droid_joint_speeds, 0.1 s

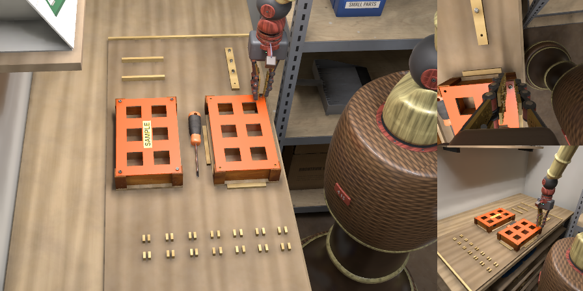R joints 55 -1 41 114 0 26 61, 259 -321 89, 0 0 -100, -90 44 0, 15. Torso joints 299. Base. Camera 978 623 1208, -35 -55 -75, -87 48 5

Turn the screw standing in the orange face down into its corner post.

[0.00, 0.04, -0.01, -0.04, 0.07, 0.04, -2.29, 0.89, 0.000, 0.000, 0.000, 0.00]
